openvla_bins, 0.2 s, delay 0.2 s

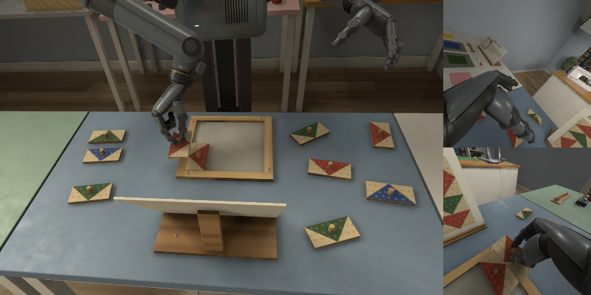R -115 -28 826, 29 90 33, -91 36 -19, 0, tips 16 36 124, 25 59 125, 6 44 68, -13 41 61. L 310 -213 692, -46 87 -19, -86 -37 35, 96, tips 17 13 122, 29 -106 124, 6 -107 125, -18 -107 121. Camera 620, -7 -72 -69

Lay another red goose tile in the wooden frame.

139 126 127 126 107 108 0 128 128 128 128 128 128 128 128 128 128 128 128 128 128 128 128 128 128 255 128 128 128 128 128 128 128 128 128 128 128 128
